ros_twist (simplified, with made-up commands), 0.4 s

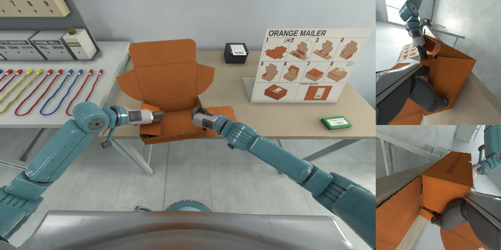R 524 -48 55, 92 2 -38, -2 100 0, 0, tips 15 38 124, 20 50 124, 5 52 124. L 486 172 45, 59 7 -81, -15 99 -3, 60, tips 16 -22 124, 22 -98 124, 1 -98 124. Base. Head 1 57. Camera 156 0 500, 55 1 -84, 2 -100 0

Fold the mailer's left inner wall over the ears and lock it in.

right_twist: {linear: {x: -0.006, y: 0.003, z: 0.004}, angular: {x: -0.04, y: 0.20, z: -0.01}}
right_gripper: {position: 0.000}
right_thumb: {thumb_x: -0.003, thumb_y: -0.019, thumb_z: 0.012}
right_index: {index_x: 0.001, index_y: 0.013, index_z: 0.008}
right_middle: {middle_x: 0.000, middle_y: 0.005, middle_z: 0.002}
left_twist: {linear: {x: 0.001, y: -0.007, z: 0.003}, angular: {x: 0.00, y: 0.00, z: 0.00}}
left_gripper: {position: 0.046}
left_thumb: {thumb_x: -0.001, thumb_y: 0.020, thumb_z: 0.006}
left_index: {index_x: 0.000, index_y: -0.017, index_z: 0.002}
left_middle: {middle_x: 0.000, middle_y: -0.007, middle_z: 0.000}
cmd_vel: {linear: {x: 0.000, y: 0.000}, angular: {z: 0.000}}
head: {pan: 0.00, tilt: 0.00}
